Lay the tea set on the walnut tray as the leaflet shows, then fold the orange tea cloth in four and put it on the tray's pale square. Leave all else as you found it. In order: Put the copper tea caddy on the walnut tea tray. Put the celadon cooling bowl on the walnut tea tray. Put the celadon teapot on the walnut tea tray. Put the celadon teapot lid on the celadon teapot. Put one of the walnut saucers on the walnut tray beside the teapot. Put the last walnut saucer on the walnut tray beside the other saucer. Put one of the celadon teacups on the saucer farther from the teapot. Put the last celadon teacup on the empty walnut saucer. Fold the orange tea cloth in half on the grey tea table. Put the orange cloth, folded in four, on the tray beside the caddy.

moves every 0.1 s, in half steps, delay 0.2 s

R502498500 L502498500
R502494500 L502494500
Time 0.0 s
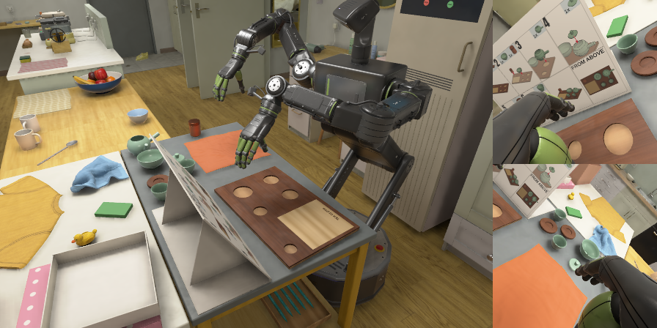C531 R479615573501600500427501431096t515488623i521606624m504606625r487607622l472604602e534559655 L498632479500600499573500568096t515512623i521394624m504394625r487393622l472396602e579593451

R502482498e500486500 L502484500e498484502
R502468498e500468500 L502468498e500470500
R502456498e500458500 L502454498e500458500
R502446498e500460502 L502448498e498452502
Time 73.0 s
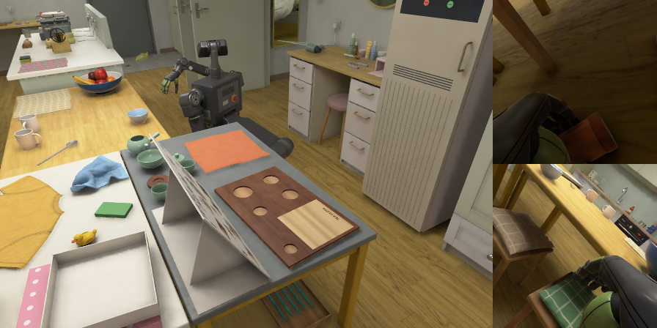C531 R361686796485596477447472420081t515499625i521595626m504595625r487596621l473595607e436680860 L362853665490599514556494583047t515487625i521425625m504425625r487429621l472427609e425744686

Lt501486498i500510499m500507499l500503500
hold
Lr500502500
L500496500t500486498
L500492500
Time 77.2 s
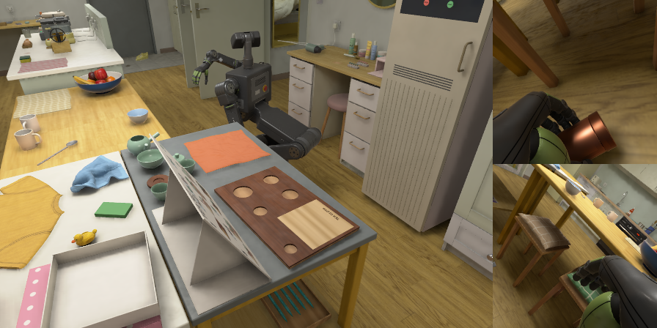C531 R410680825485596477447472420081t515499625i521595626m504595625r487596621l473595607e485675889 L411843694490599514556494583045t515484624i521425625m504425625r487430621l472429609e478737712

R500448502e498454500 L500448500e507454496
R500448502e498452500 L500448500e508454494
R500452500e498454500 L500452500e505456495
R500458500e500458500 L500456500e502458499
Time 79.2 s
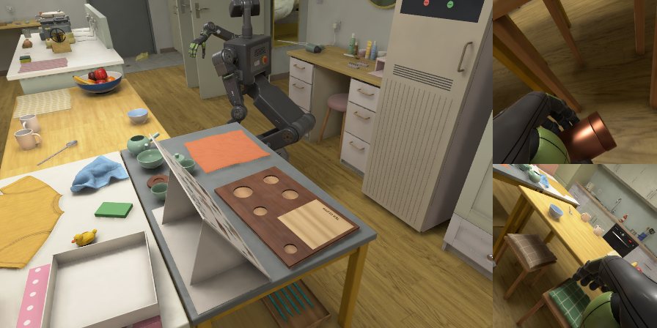C531 R409634825485596477447472420081t515499625i521595626m504595625r487596621l473595607e485630889 L411797694490599514556494583045t515484624i521425625m504425625r487430621l472429609e479692712

R500458500e500460500 L500458500e500458498
R500460502e500460500 L500458500e498458500
R500458502e500460500 L500458500e500458502
R500456502e500458500 L500456500e502458500
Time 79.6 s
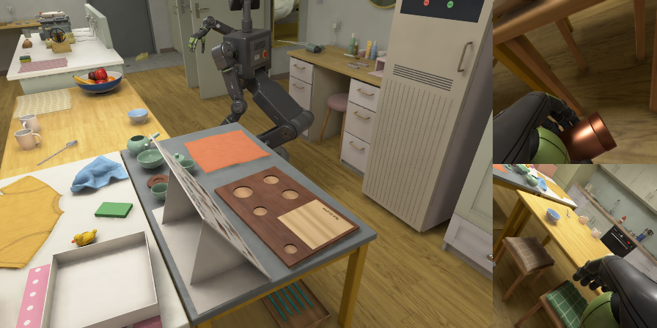C531 R409625825485596477447472420081t515499625i521595626m504595625r487596621l473595607e485621889 L411788694490599514556494583045t515484624i521425625m504425625r487430621l472429609e479683711

R500456500e500456500 L500454500e502458499
R500458500e500458500 L500456500e502458499
R500460500e500460500 L500460500e498460500
R500458500e500460500 L500458500e500460500
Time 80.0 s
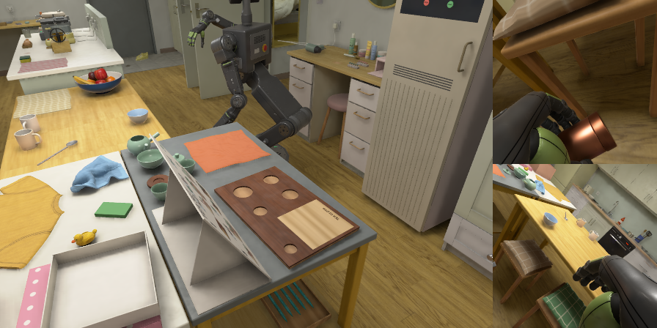C531 R409616825485596477447472420081t515499625i521595626m504595625r487596621l473595607e485612889 L411779694490599514556494583045t515484624i521425625m504425625r487430621l472429609e479674712

R500458500e500460500 L500458502e500460500
R502458500e500460500 L502458500e500460500
R502460500e500460500 L500458500e500460500
R500460502e500460500 L500458500e498460500
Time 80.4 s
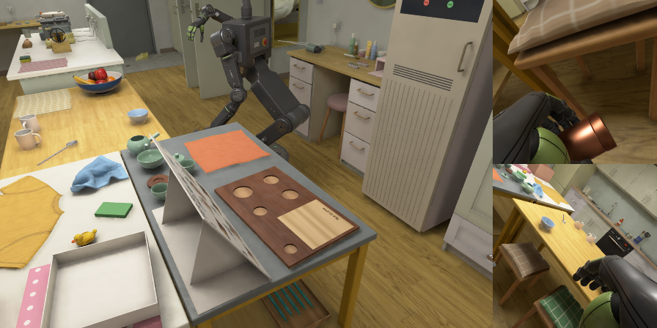C531 R409606825485596477447472420081t515499625i521595626m504595625r487596621l473595607e485601889 L411769694490599514556494583045t515484624i521425625m504425625r487430621l472429609e479663712

R500458502e500460500 L500458500e500460500
R500458500e500460500 L500458500e500460500
R500460500e500460500 L500460500e500460500
R502464500e502462500 L502464500e495462503
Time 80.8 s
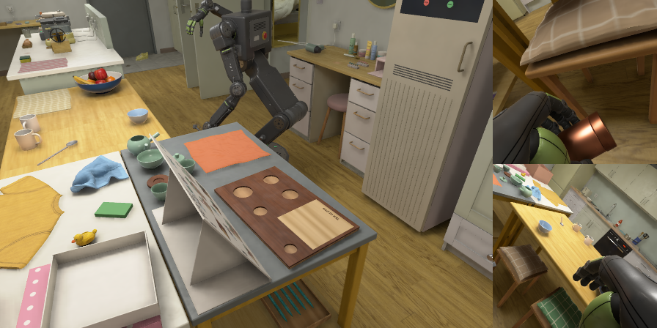C531 R409598825485596477447472420081t515499625i521595626m504595625r487596621l473595607e485594889 L411761694490599514556494583045t515484624i521425625m504425625r487430621l472429609e479656712

R502468500e504466501 L500468500e490462506
R500476500e502474500 L500474500e492470506
R500484500e500482500 L500482500e495482503
R502490500 L500490502
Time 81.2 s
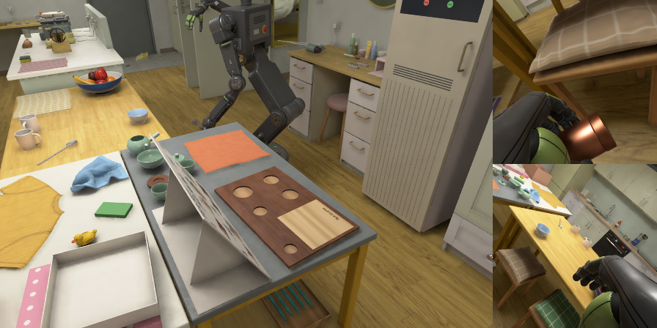C531 R409591825485596477447472420081t515499625i521595626m504595625r487596621l473595607e485586889 L411754694490599514556494582045t515484624i521425625m504425625r487430621l472429609e478648712

Lt499485498m501506498
hold
hold
hold
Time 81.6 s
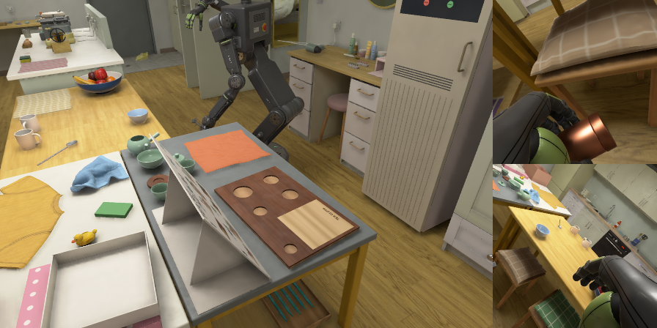C531 R409590825485596477447472420081t515499625i521595626m504595625r487596621l473595607e485584889 L411753694490599514556494583045t515485624i521425625m504425625r487430621l472429609e477646713

R498500500498506500500t500502500i500497500m500497500r500497500l500499500 L497484512503502505500
R494502499497512497500t500504500i500499500m500498500 L494470525506506508500e526488486
R492506498495518495500t500502500i500498500m500498500 L491456539510508511500e534480469
R490508500493524494500t500507500i500497500m500498500 L486444550511510515500e535476457
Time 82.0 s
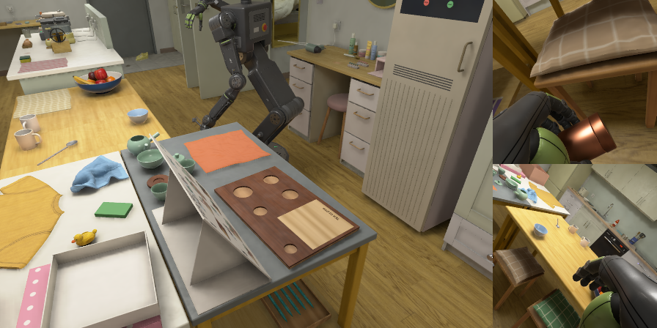C531 R409590825485596476445472421079t515500625i521593626m504594625r487594621l473593608e485584889 L410751696488598515557494582045t514485624i521425625m505425625r487430621l472429609e478645712

R486512499491530494500t500499500i500501500m500499500 L485432564514514518500t502485498i499508499e534472451
R484514498489532493500t500499500i500500499 L482426570518516521500e525470446
R484514498490534491500i500501500 L481424574518514521500e515470446
R484514498492534492500 L481424574518514521500e506474448
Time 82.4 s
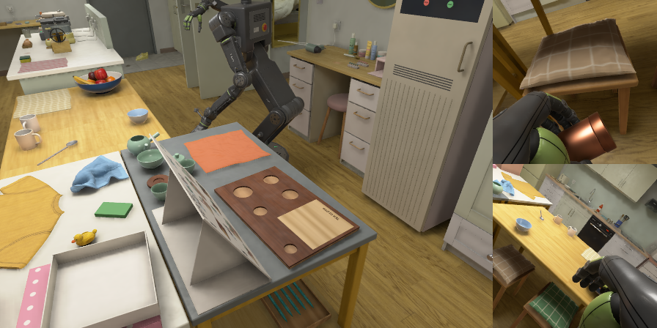C531 R406592824485595474430471435074t515504625i521592626m504592625r487593621l474590609e487584890 L406738708479594526565494576045t514485624i521425625m505425625r487431621l472429609e486640704

R482512498492534492500 L481424574517516523500e497476450
R482514498490534491500 L481424572517516523500e487478452
R482512496489534493500 L479426573518516521500e481482459
R484514496492534492500 L479426573520516521500e491490477
